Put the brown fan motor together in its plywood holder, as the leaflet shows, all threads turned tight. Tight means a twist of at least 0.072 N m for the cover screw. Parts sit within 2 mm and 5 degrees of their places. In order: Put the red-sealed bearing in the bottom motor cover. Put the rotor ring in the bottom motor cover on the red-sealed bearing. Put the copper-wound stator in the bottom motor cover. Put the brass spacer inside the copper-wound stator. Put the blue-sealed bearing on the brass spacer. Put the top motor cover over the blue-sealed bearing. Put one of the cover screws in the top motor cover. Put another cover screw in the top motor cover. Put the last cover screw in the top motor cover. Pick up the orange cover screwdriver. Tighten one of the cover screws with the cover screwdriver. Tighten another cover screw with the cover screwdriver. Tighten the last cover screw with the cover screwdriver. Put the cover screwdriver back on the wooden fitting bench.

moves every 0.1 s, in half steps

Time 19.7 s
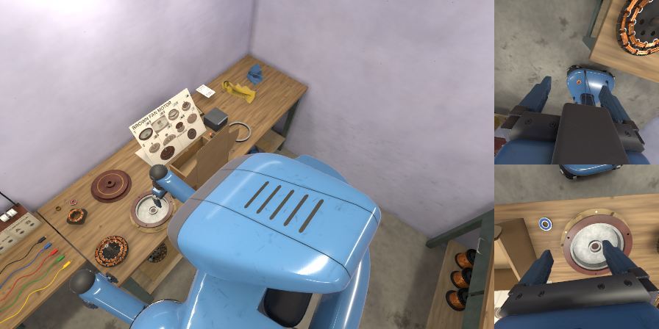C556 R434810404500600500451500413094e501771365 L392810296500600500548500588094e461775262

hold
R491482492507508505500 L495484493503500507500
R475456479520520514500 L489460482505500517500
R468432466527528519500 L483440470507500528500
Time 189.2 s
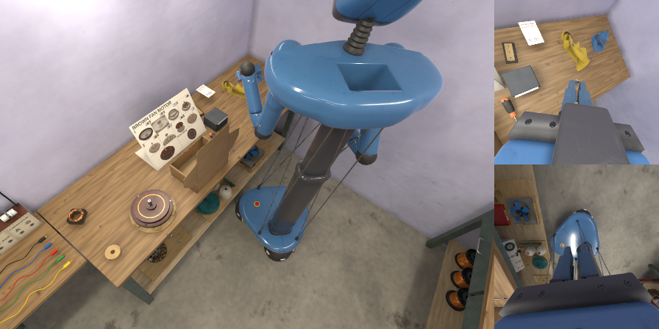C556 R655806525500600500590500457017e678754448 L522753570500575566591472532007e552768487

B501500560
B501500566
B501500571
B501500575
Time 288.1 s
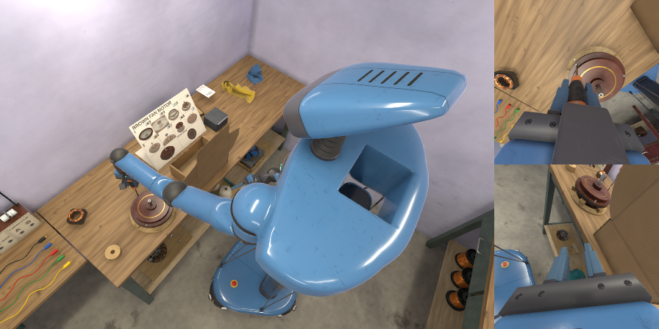C556 R517814418418555482450448569030e621755378 L395797413499600501598501482030e460725367

L498510500500618502500
L500510502499618504500
L500510502499618504500
L500510502500620502500
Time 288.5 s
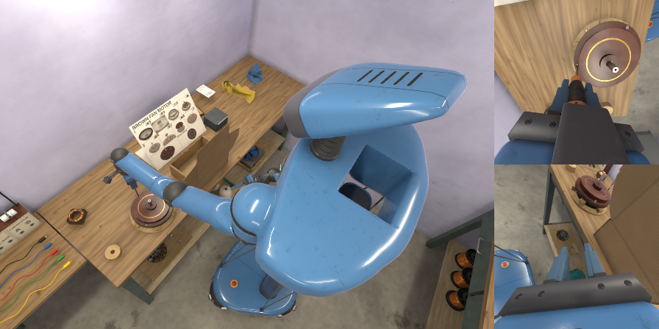C556 R517814418418555482450448569030e621755378 L395797413499600501548501413030e460726367

L500510502500620502500
L500510502500618502500
L500510500500610502500
L500510500500570500500
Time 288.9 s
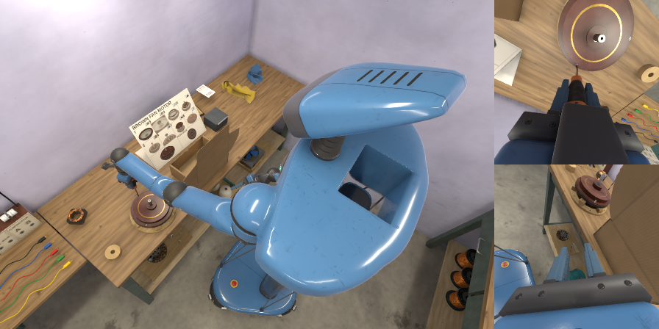C556 R517814418418555482450448569030e621755378 L396797413499600501469500405030e460726367

L500510500500526500500
hold
hold
L500500500500492500500
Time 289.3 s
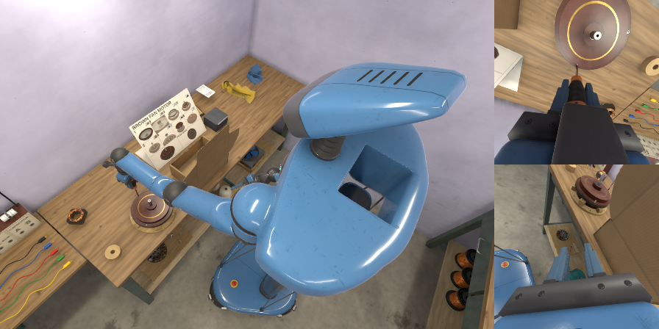C556 R517814418418555482450448569030e621755378 L396797413499600501466500406030e460726367

L500492500502476500500
L500490500502440498500
L500492500502406498500
L500496498500390498500
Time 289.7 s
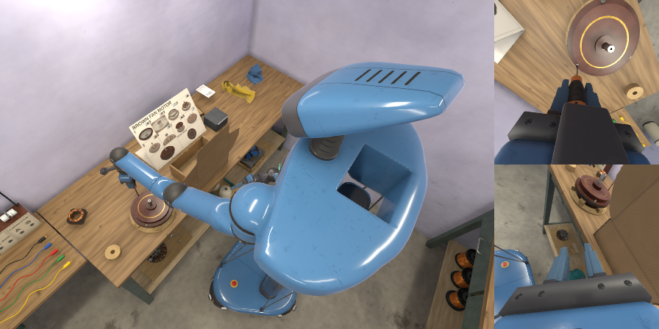C556 R517814418418555482450448569030e621755378 L395796413499600501519502402030e461727366

L500498498500386500500
L498498500502386500500
L500500500502386498500
L500500498502386498500
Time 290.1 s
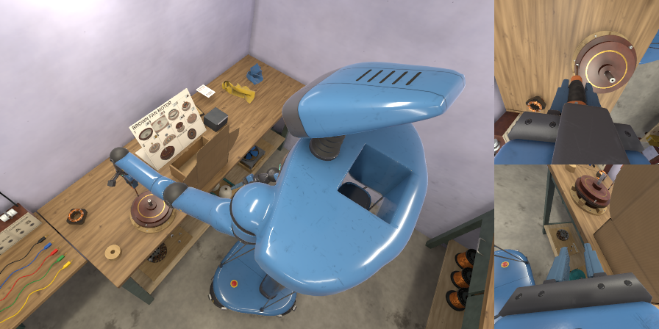C556 R517814418418555482450448569030e621755378 L395796413499600501587502451030e461727366

L500498498500386498500
L500498498500384498500
L500498500502384498500
L502500500502386498500
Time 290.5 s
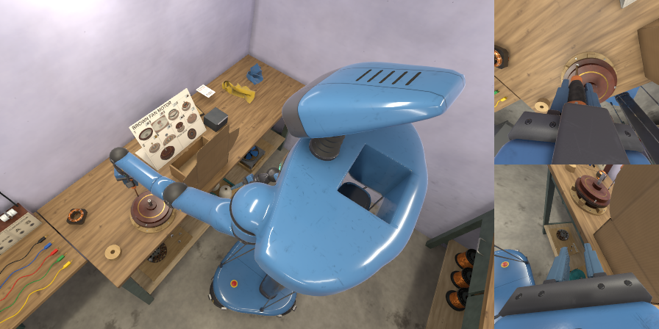C556 R517814418418555482450448569030e621755378 L395796413499600501593501536030e461727366

L502500498502386498500
L502498498502386498500
L500498498500386498500
L502500498500386498500
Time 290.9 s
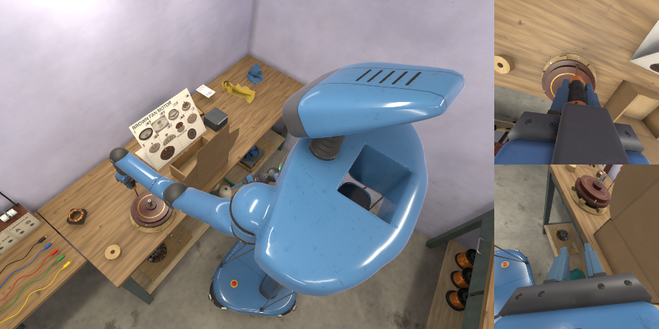C556 R517814418418555482450448569030e621755378 L395796412499600501533499594030e461727366

L502500500502386500500
L502500500502386500500
L502498500502384498500
L502498502502384498500
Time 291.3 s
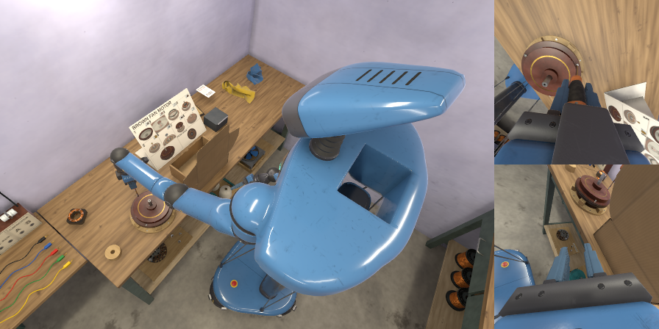C556 R517814418418555482450448569030e621755378 L396796412499600501448498586030e462728366

L500498502502386498500
L500498502502386498500
L500500500502394498500
L502510500500434500500
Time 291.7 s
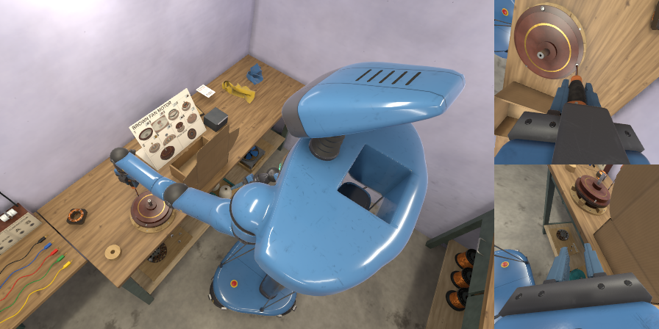C556 R517814418418555482450448569030e621755378 L396796413499600502403498523030e461728366

L502516498500484500500
L500512498500542500500
L500510498498586500500
L500510498498606502500
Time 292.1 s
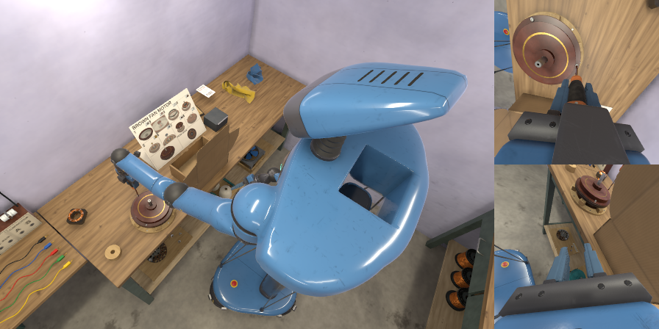C556 R517814418418555482450448569030e621755378 L396797413498600502419498558030e461727366

L500510498498610502500
L498510498498608500500
L498510498498608502500
L498510498498610502500
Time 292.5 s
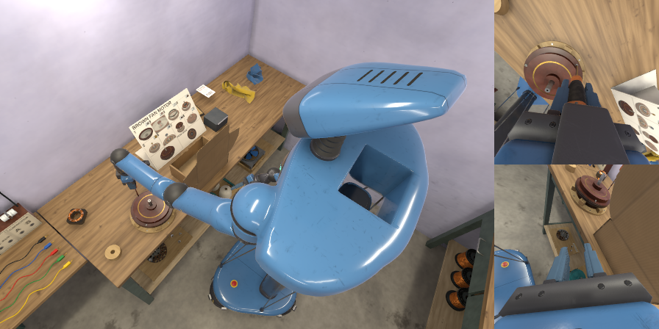C556 R517814418418555482450448569030e621755378 L396797413499600502487498599030e461727366

L498510498498610502500
L498510498498610502500
L498510498498610502500
L498510498498610502500
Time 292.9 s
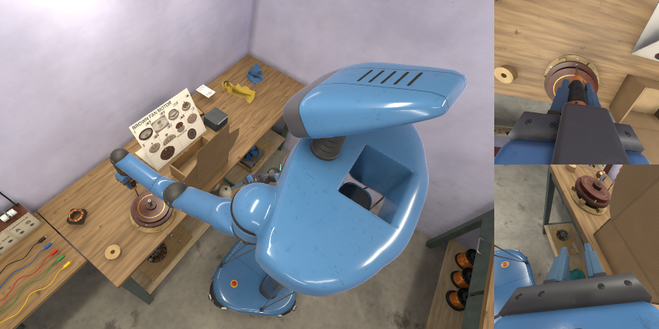C556 R517814418418555482450448569030e621755378 L396797413499600502563499577030e460726366

L498510498497610504500
L498510500497610504500
L496510499498610502500
L496510499498610502500
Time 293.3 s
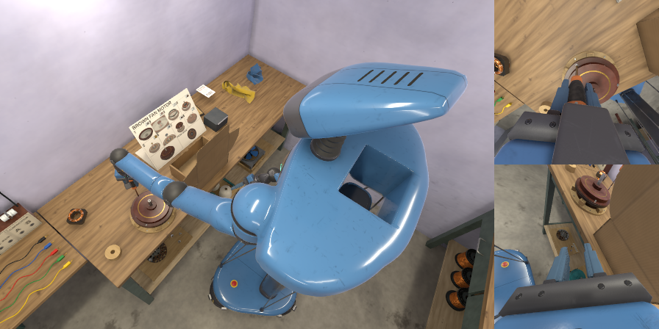C556 R517814418418555482450448569030e621755378 L395797413499600501600501506030e460726366

L498510500497610504500
L498510500497610504500
L498510502500610502500
L498512502500610502500
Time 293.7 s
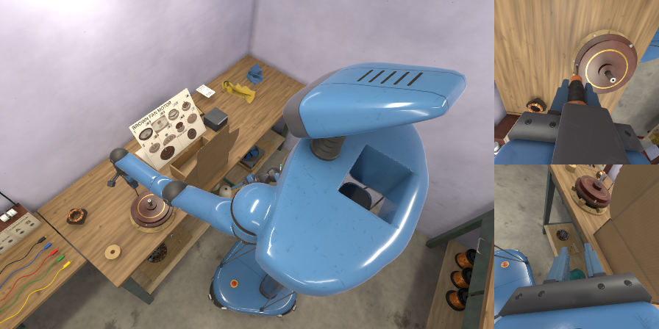C556 R517814418418555482450448569030e621755378 L395797413499600501573501432030e460725367

L500512502499602504500
L500512500500566502500
hold
L498512500500508500500
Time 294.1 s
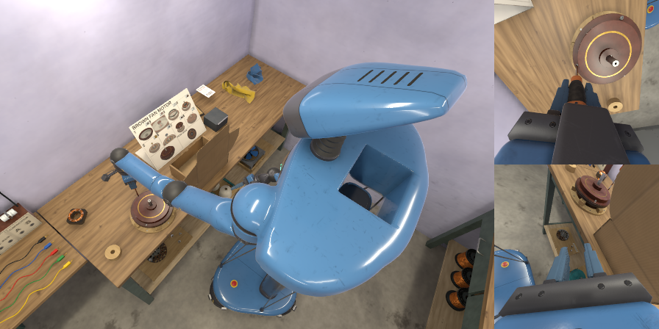C556 R517814418418555482450448569030e621755378 L395797413499600501543501410030e460725367

hold
hold
L500510500502480502500
L500504500502460500500
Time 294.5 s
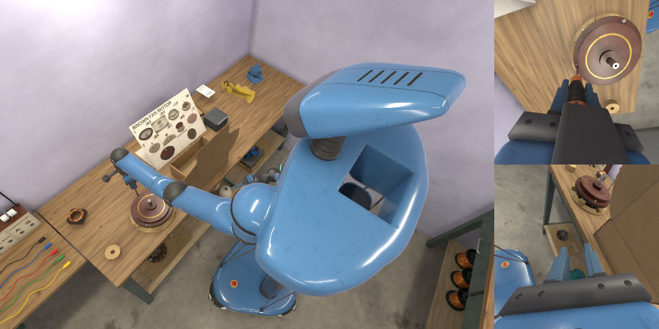C556 R517814418418555482450448569030e621755378 L396797413499600501552502415030e460726367

L498488500500470500500
L498472502500488500500
L500470502
L502478498
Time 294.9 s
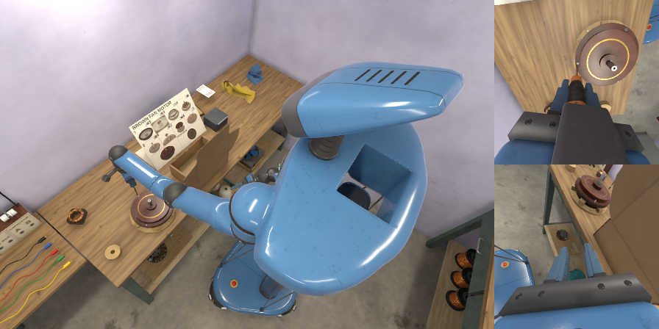C556 R517814418418555482450448569030e621755378 L395792413499600501560502420030e461727366

L502486498500498500500
L502492500500488500500
L504488501500466500500
L508480499500442498500
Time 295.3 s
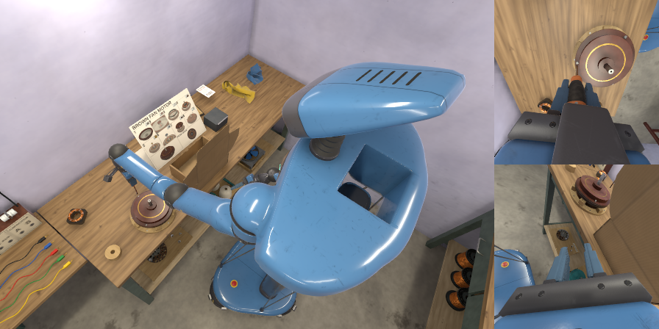C556 R517814418418555482450448569030e621755378 L396790413498600501574502433030e462728366

L517476497502420498500
L525474497502406498500
L531478496500398498500
L531480496500398498500
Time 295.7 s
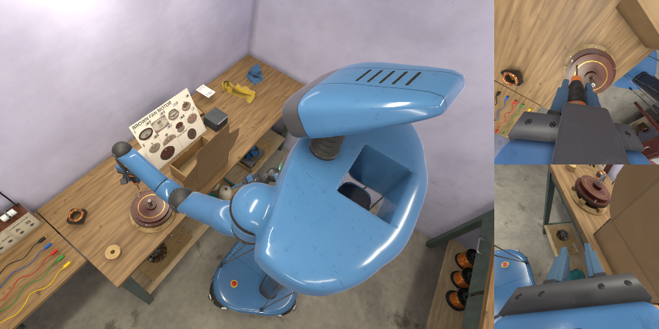C556 R517814418418555482450448569030e621755378 L401785412499600501600502498030e465734364

L533484496500398498500
L535486496500396498500
L535490496502396498500
L536492494502398498500
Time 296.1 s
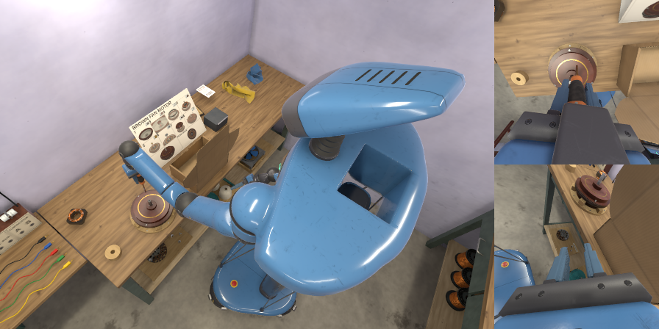C556 R517814418418555482450448569030e621755378 L409782411498600501572500569030e471740363

L538496495500398498500
L537498497500396498500
L537500497502396498500
L538502495502398498500
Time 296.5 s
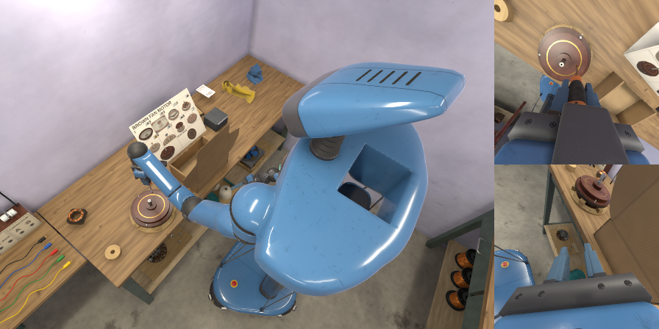C556 R517814418418555482450448569030e621755378 L417782411498600501502499600030e476745361

L538506495502398498500
L535508496500396498500
L535512496500396498500
L535512496502398498500
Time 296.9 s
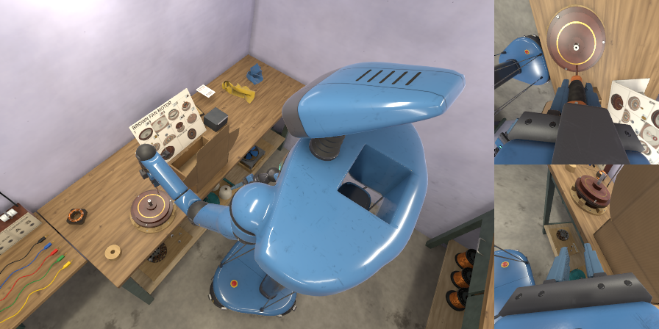C556 R517814418418555482450448569030e621755378 L425784410499600501431498572030e482749359

L535514496502398498500
L533516496502398498500
L531516496500400498500
L531516496500404498500
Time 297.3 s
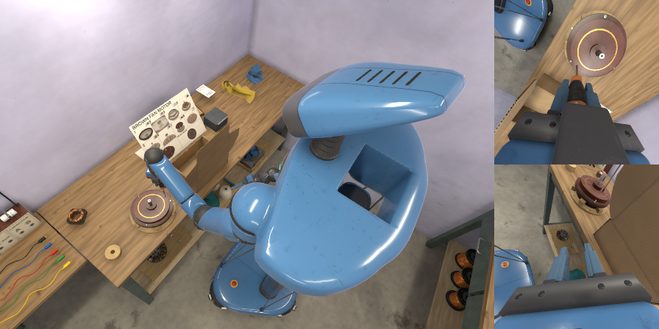C556 R517814418418555482450448569030e621755378 L432787409499600501400499504030e487754356

L527514497500416498500
L521512498502428498500
L516510499500444500500
L513506498500460500500
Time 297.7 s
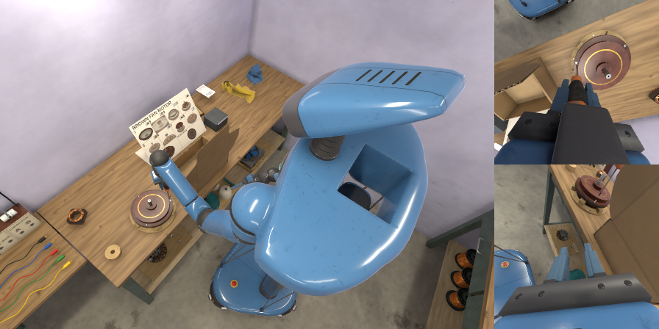C556 R517814418418555482450448569030e621755378 L437790409499600501410499456030e491756354

L506502499500478500500
hold
hold
hold
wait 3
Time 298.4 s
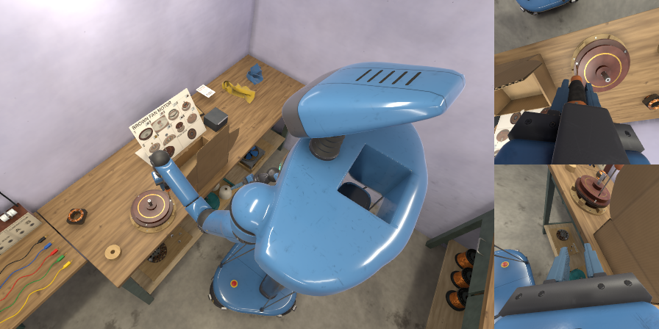C556 R517814418418555482450448569030e621755378 L437790408499600501413499450030e491756354

L502510500502500500500
L500520500
L500520498
L500514500
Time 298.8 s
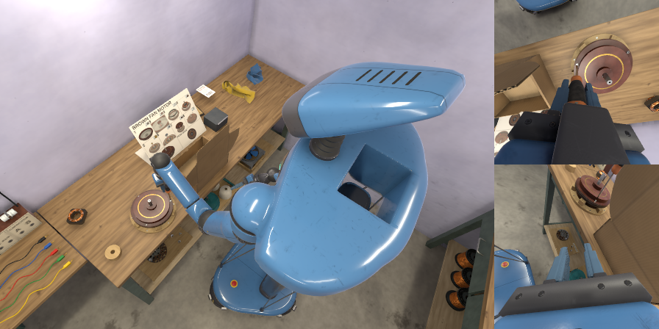C556 R517814418418555482450448569030e621755378 L437794408499600502413500450030e492757353

L500512500
L500510500500508500500
L500506500500548502500
L502502500500592502500
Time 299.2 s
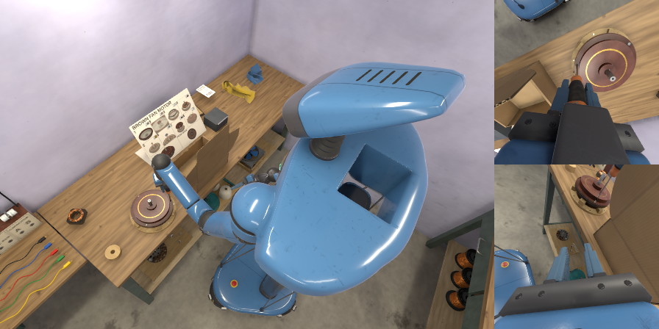C556 R517814418418555482450448569030e621755378 L437796408498600502404499473030e493757353

L500502500500614502500
L500500500498616502500
L500500500498616502500
L500500500498616502500
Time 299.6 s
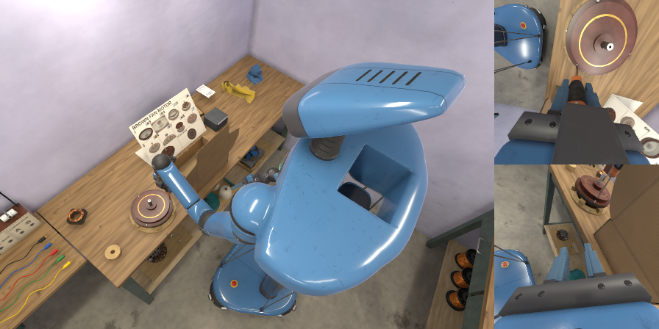C556 R517814418418555482450448569030e621755378 L437796408498600502418498558030e493757352

L498500500498616502500
L498502500500616502500
L498502500500616502500
L500502500499618504500
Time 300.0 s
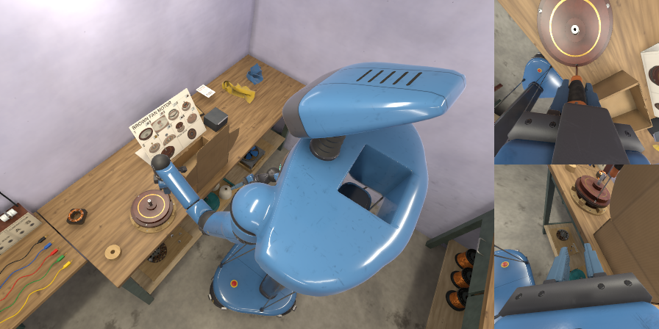C556 R517814418418555482450448569030e621755378 L437796408499600502493498600030e492757353

L500502500497618504500
L498502502497616504500
L498502502498616502500
L498502502500616502500
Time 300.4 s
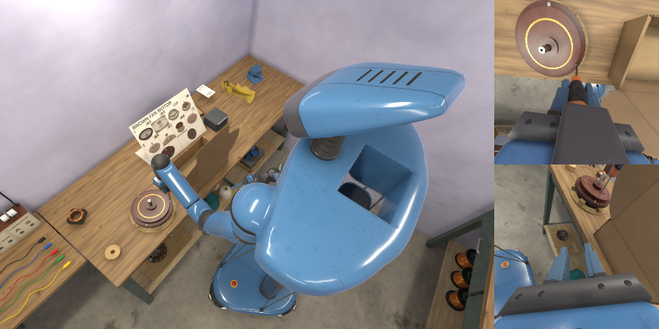C556 R517814418418555482450448569030e621755378 L437796408499600501573500568030e492757353

L500502502499616504500
L500502502499616504500
L500502502499616504500
L500502502500618502500
